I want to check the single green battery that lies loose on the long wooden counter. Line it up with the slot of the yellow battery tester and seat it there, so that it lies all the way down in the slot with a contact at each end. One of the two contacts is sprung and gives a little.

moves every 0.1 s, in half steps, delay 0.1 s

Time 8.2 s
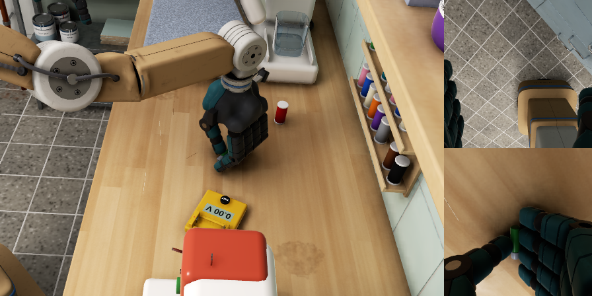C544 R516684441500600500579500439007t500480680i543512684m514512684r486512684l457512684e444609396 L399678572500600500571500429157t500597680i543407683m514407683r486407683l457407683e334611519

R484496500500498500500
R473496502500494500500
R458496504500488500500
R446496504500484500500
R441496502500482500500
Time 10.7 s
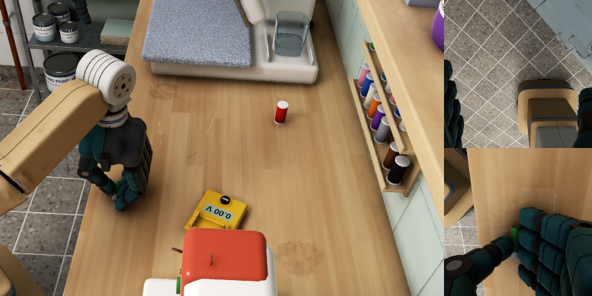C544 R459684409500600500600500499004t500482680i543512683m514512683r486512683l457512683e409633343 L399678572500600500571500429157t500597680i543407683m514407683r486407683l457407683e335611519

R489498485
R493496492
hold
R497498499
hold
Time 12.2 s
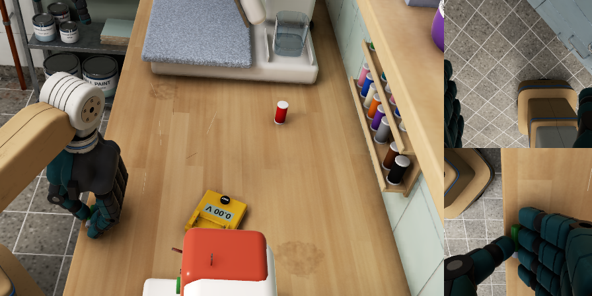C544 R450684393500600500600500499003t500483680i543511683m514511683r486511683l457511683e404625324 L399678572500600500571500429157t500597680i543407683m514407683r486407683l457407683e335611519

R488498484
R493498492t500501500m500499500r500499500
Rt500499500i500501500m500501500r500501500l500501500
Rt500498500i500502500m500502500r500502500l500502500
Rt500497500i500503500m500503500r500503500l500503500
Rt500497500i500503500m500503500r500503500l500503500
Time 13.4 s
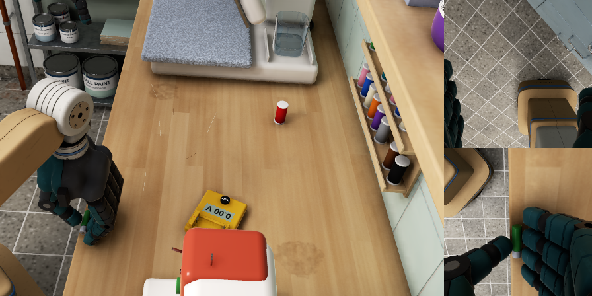C544 R448684391506600500600494499012t500479680i543517683m514517683r486517683l457517683e399624320 L399678572500600500571500429157t500597680i543407683m514407683r486407683l457407683e335611519

R493504500501500474500
R494502501500500477500
R496500500498500480500
hold
R497498499500500496500
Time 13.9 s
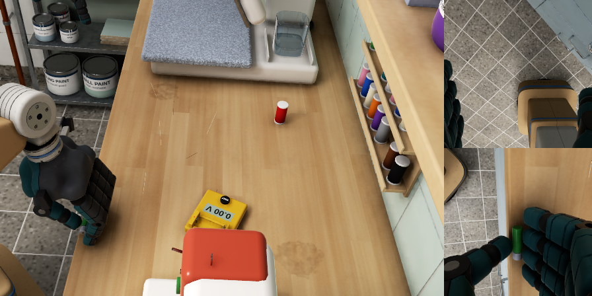C544 R447685391523597500597477499013t500479680i543517683m514517683r486517683l457517683e386630322 L399678572500600500571500429157t500597680i543407683m514407683r486407683l457407683e335611519

hold
hold
hold
Rt500499500i500496500m500496500r500496500l500496500
hold
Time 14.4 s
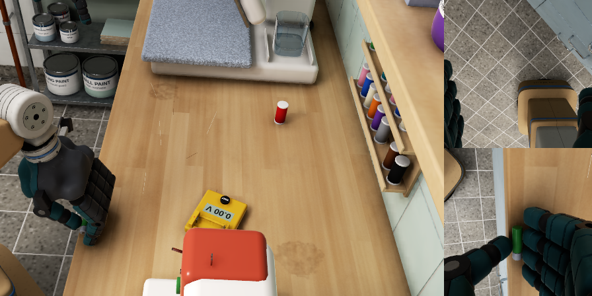C544 R447685391524597500597476499012t500479680i543517683m514517683r486517683l457517683e384630322 L399678572500600500571500429157t500597680i543407683m514407683r486407683l457407683e335611519

Ri500496500m500496500r500496500l500496500
Ri500496500m500501500r500501500l500496500
Ri500495500l500495500
Rt500499500
hold
hold
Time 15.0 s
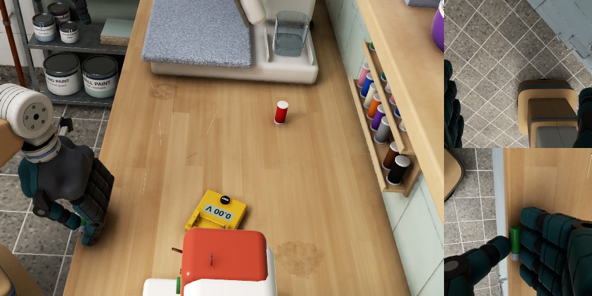C544 R447685391524597500597476499011t500477680i543514683m514514683r486514683l457514683e384630322 L399678572500600500571500429157t500597680i543407683m514407683r486407683l457407683e335611519

Ri500495500l500495500
hold
Ri500499500l500499500
Rt500502500m500499500r500499500
Rt500505498i500498499m500498499r500498499l500498499
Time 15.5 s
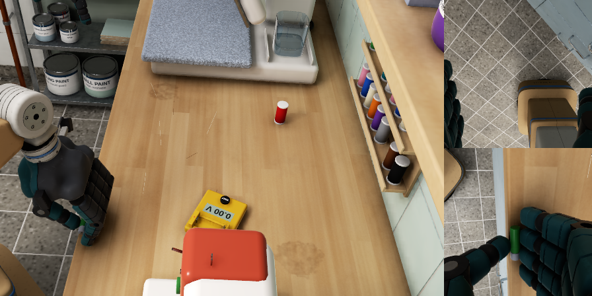C544 R447685391524597500597476499011t500477680i543513684m514513684r486513684l457513684e384630322 L399678572500600500571500429157t500597680i543407683m514407683r486407683l457407683e335611519

hold
hold
Rt500504499
hold
hold
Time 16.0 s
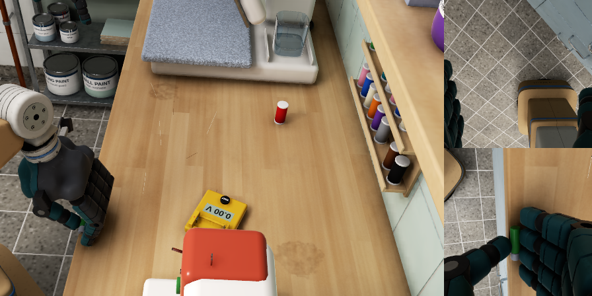C544 R447686391524597500597476499009t500478679i543513683m514513683r486513683l457513683e384630322 L399678572500600500571500429157t500597680i543407683m514407683r486407683l457407683e335611519

hold
hold
R496494500
R496492500
hold
hold
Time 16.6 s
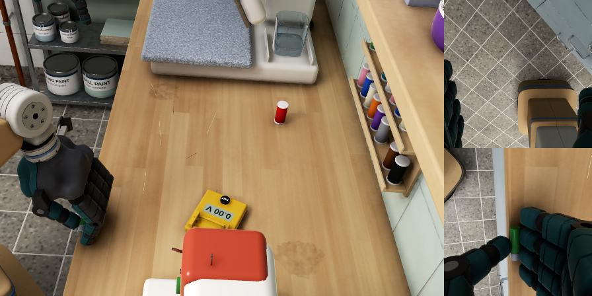C544 R447685391524597500597476499009t500478680i543513683m514513683r486513683l457513683e384630322 L399678572500600500571500429157t500597680i543407683m514407683r486407683l457407683e335611519

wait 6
R497492499
R502484499
R509476499500504500500
R514470501502510499500
R522470499502522499500
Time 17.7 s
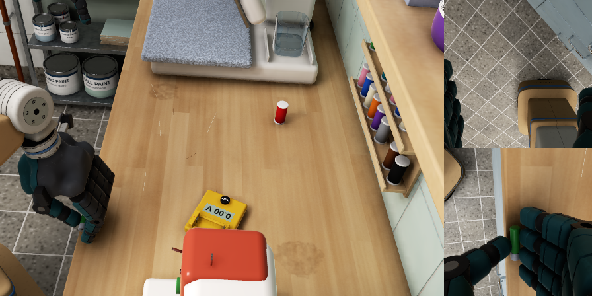C544 R448682391524597499597476497009t500478680i543513683m514513683r486513683l457513683e389627320 L399678572500600500571500429157t500597680i543407683m514407683r486407683l457407683e335611519

R529472497503532501500
R531474498503536501500
R530476496502538499500
R530478496502538499500
R530480496503536498500
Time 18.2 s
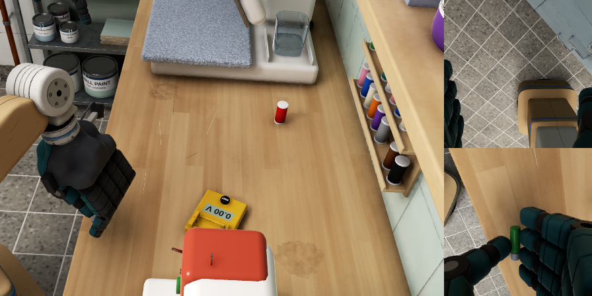C544 R457676390523597494591476466009t500478680i543513683m514513683r486513683l457513683e403623321 L399678572500600500571500429157t500597680i543407683m514407683r486407683l457407683e335611519

R529480494502536496500
R529480494501536497500
R529480494501536497500
R530482496503536498500
R532482495502536496500
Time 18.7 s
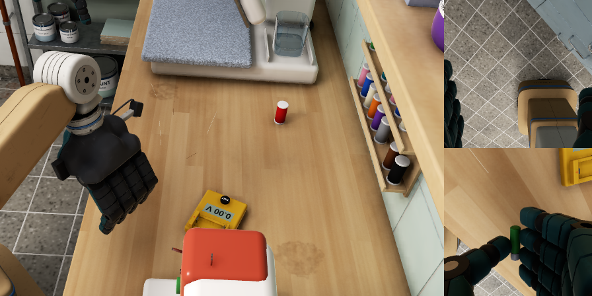C544 R465672389522597489575476439009t500478680i543513683m514513683r486513683l457513683e411620323 L399678572500600500571500429157t500597680i543407683m514407683r486407683l457407683e335611519

R529484494501536497500
R529484494501536497500
R529484494502536496500
R528484493502538496500
R528486493501538497500
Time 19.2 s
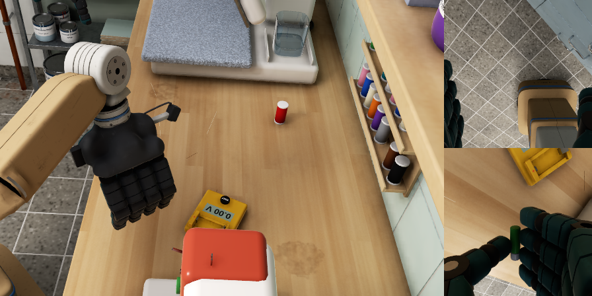C544 R475668387519597483546476414009t500478680i543513683m514513683r486513683l457513683e421615327 L399678572500600500571500429157t500597680i543407683m514407683r486407683l457407683e335611519

R529488494500536496500
R527488496500536496500
R526488494500536496500
R526488494500536496500
R526490497500536496500
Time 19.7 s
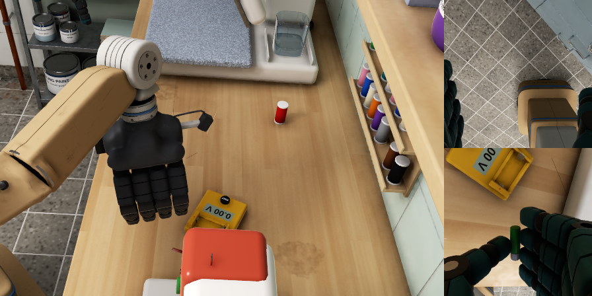C544 R483666386515597478515476404009t500478680i543513683m514513683r486513683l457513683e426614332 L399678572500600500571500429157t500597680i543407683m514407683r486407683l457407683e334611519

R526490497500536496500
R525492495500536496500
R525492495500536496500
R523492496500534496500
R520492495498532497500
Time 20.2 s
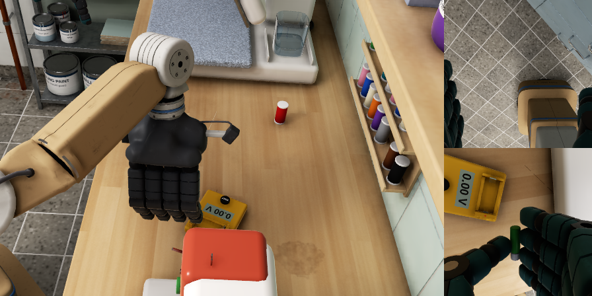C544 R491665385509596474481476405009t500478680i543513683m514513683r486513683l457513683e431613338 L399678572500600500571500429157t500597680i543407683m514407683r486407683l457407683e334611519

R516494495498526497500
R511496498498520497500
R506496499499514498500
R503494498501508497500
R501494497501504497500
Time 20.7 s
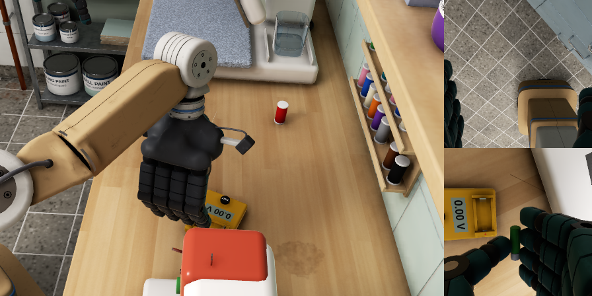C544 R495664384504596472459476412009t500478680i543513683m514513683r486513683l457513683e435613343 L399678572500600500571500429157t500597680i543407683m514407683r486407683l457407683e334611519

hold
R497496499500500500500
hold
hold
hold
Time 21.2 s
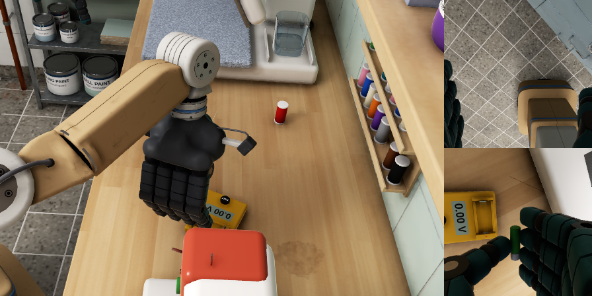C544 R496664384504596472457476413009t500478680i543513683m514513683r486513683l457513683e435613343 L399678572500600500571500429157t500597680i543407683m514407683r486407683l457407683e334611519

hold
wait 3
R510502508
R523508516497500499500
R533516525496500498500
R534520526495500496500
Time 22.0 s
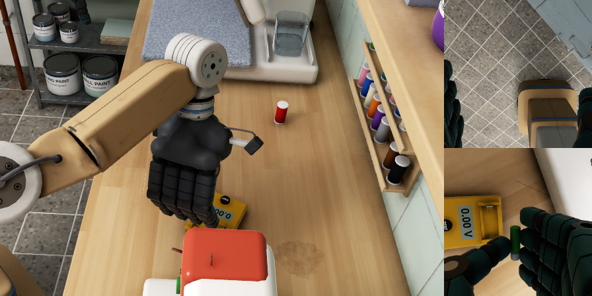C544 R500666386504596471457475413009t500478680i543513683m514513683r486513683l457513683e436614347 L399678572500600500571500429157t500597680i543407683m514407683r486407683l457407683e334611519

R527522522495500496500
R516520516495500496500
R507514508495500496500
R501508502497500495500
R498502501
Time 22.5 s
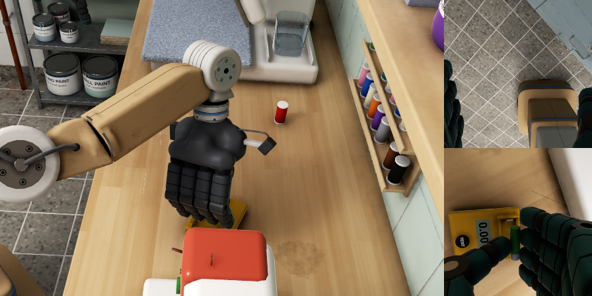C544 R506672390506594467456473415009t500478680i543513683m514513683r486513683l457513683e437618359 L399678572500600500571500429157t500597680i543407683m514407683r486407683l457407683e334611519

R496498500
hold
hold
hold
R497500499
R497504499
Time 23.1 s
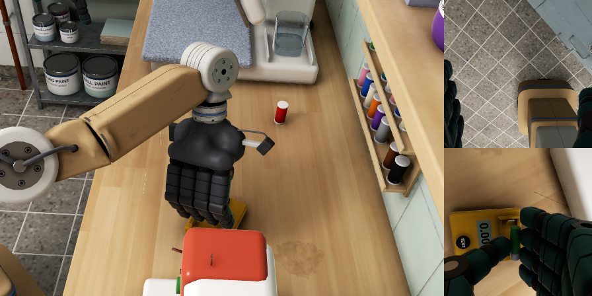C544 R506673391507594467456473415009t500478680i543513683m514513683r486513683l457513683e436619360 L399678572500600500571500429157t500597680i543407683m514407683r486407683l457407683e334611519

R497506499
R497506499
R496506500
R496504500
hold
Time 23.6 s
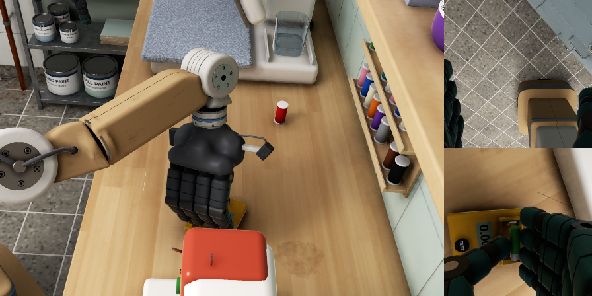C544 R506676391507594467456473415009t500478680i543513683m514513683r486513683l457513683e436619360 L399678572500600500571500429157t500597680i543407683m514407683r486407683l457407683e334611519

Rt500503500
Rt500501500i500499500m500499500r500499500l500499500
Rt500499500i500501500m500501500r500501500l500501500
Ri500502500m500502500r500502500l500502500
Rt500499500
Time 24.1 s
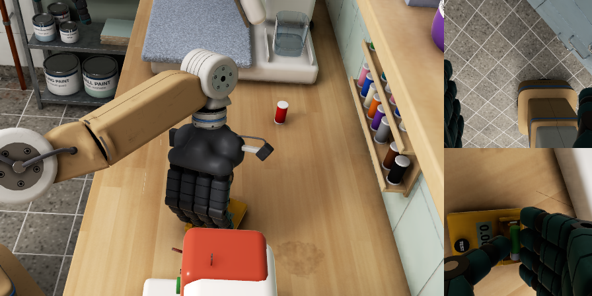C544 R506676391507594467456473415011t500477680i543513683m514513683r486513683l457513683e436620360 L399678572500600500571500429157t500597680i543407683m514407683r486407683l457407683e334611519

hold
R497494499i500504500m500504500r500504500l500504500
R497486499t500501500i500504500m500504500r500504500l500504500
R497478499t500499500i500505500m500505500r500505500l500505500
R497474499502502499500i500504500m500504500r500504500l500504500
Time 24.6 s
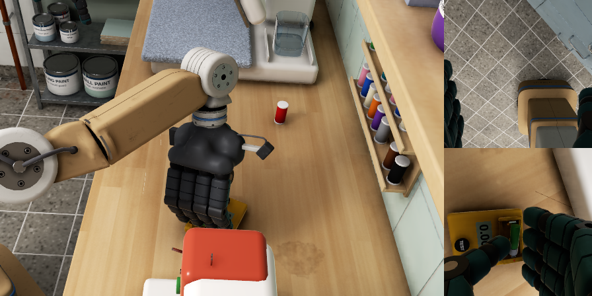C544 R506675391507594467456473415015t500477680i543518683m514518683r486518683l457518683e436619360 L399678572500600500571500429157t500597680i543407683m514407683r486407683l457407683e334611519

R497472499502506499500
R497478499503518501500
R497486499504528500500
R496492498507532500500
R497492495507532500500
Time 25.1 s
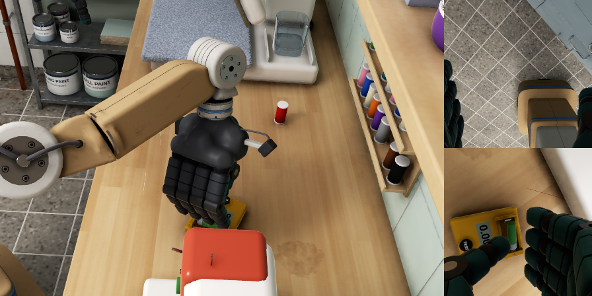C544 R506670391501595470441476423019t500476680i543521683m514521683r486521683l457521683e439616359 L399678572500600500571500429157t500597680i543407683m514407683r486407683l457407683e334611519

R496492493507532500500
R493494492508530498500
R492496491506530499500
R492496491507532500500
R493496492507532500500
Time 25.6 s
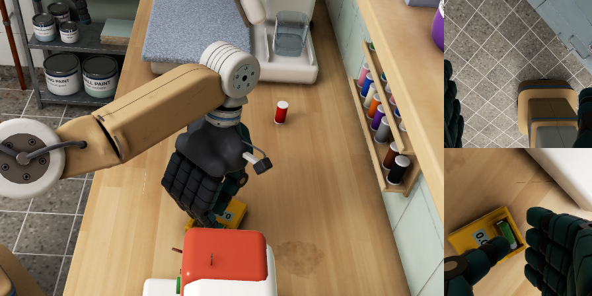C544 R505670389493597477420481443019t500476680i543521683m514521683r486521683l457521683e441612356 L399678572500600500571500429157t500597680i543407683m514407683r486407683l457407683e334611519

R492498491507530500500
R492498491506524499500
R493498492504516500500
hold
hold
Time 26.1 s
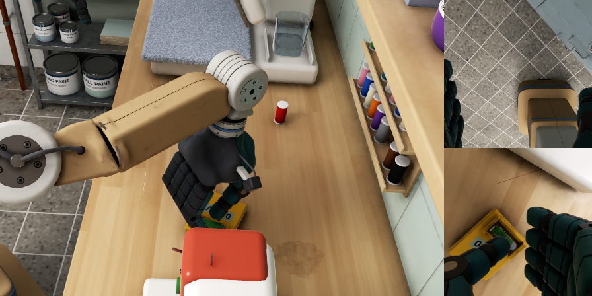C544 R504671387489598483411483459019t500476680i543521683m514521683r486521683l457521683e441610352 L399678572500600500571500429157t500597680i543407683m514407683r486407683l457407683e334611519

hold
hold
hold
R495494499
hold
hold
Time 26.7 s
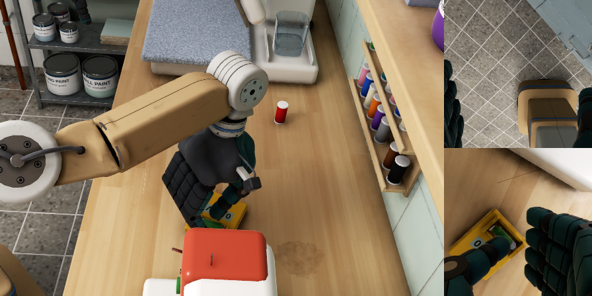C544 R504670387489598483411483458019t500476680i543521683m514521683r486521683l457521683e441610352 L399678572500600500571500429157t500597680i543407683m514407683r486407683l457407683e334611519

hold
R499500494508500502500
R502502487516500507500
R502506483516502507500
R501508486515502505500
R497508495
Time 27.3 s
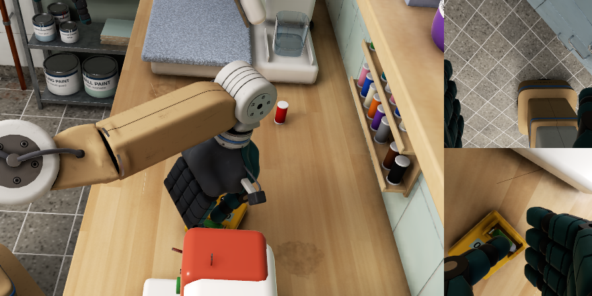C544 R505672385485598492411483457019t500476680i543521683m514521683r486521683l457521683e442608349 L399678572500600500571500429157t500597680i543407683m514407683r486407683l457407683e334611519

R497506499
R497508502
R496508500
R496506500
R497504499
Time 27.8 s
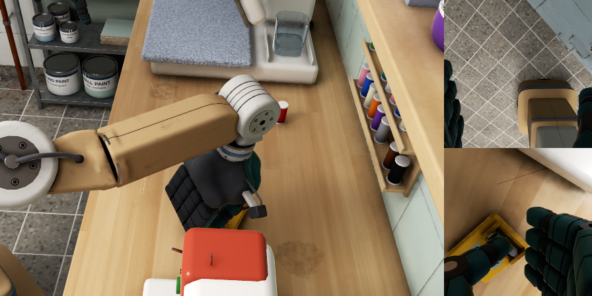C544 R505675385483598495411483457019t500476680i543521683m514521683r486521683l457521683e441608349 L399678572500600500571500429157t500597680i543407683m514407683r486407683l457407683e334611519

R496504500
R496504500t500498501
hold
hold
R495504499t500496502
hold
